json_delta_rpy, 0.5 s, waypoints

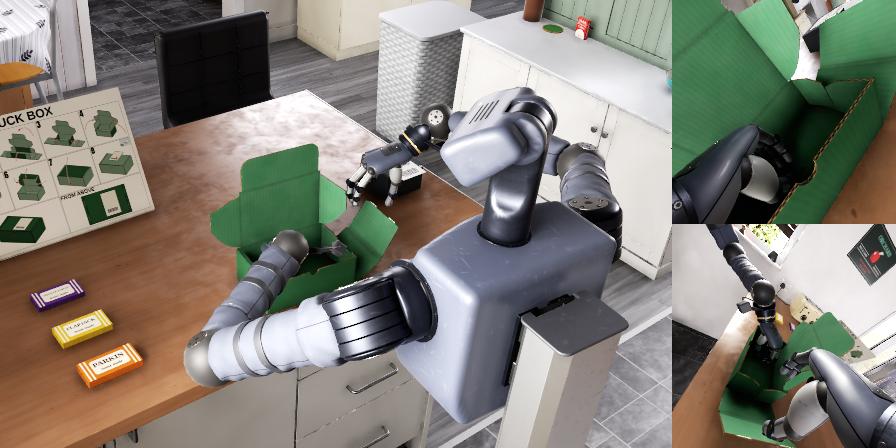R 573 -152 1111, 5 22 -98, 19 96 22, 69, tips 15 2 125, 23 86 126, 6 86 125, -10 40 64, -21 39 58. L 587 46 960, 13 -6 -99, -91 39 -14, 15, tips 15 -32 124, 24 -62 125, 6 -62 125, -10 -40 66, -21 -39 59. Base. Camera -671 803 2129, 67 -47 -57, -54 -84 6

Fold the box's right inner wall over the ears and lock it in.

{"right": {"position": {"x": -5.9, "y": -59.1, "z": -21.9}, "rotation": {"roll": 15.3, "pitch": -2.6, "yaw": -10.3}, "grip": 0.67, "thumb": {"thumb_x": -0.1, "thumb_y": 4.1, "thumb_z": -0.3}, "index": {"index_x": 0.7, "index_y": -0.1, "index_z": -0.1}, "middle": {"middle_x": 0.1, "middle_y": 0.2, "middle_z": -0.1}, "ring": {"ring_x": 0.0, "ring_y": -0.1, "ring_z": 2.2}, "little": {"little_x": 0.4, "little_y": 0.0, "little_z": 0.6}}, "left": {"position": {"x": -0.3, "y": -0.2, "z": -13.0}, "rotation": {"roll": 0.2, "pitch": 0.2, "yaw": 0.1}, "grip": 0.23, "thumb": {"thumb_x": 2.7, "thumb_y": 7.2, "thumb_z": 1.6}, "index": {"index_x": 0.1, "index_y": -0.2, "index_z": 0.1}, "middle": {"middle_x": -0.1, "middle_y": -0.2, "middle_z": 0.1}, "ring": {"ring_x": -0.1, "ring_y": -0.9, "ring_z": -0.6}, "little": {"little_x": 0.1, "little_y": -0.2, "little_z": -0.1}}}
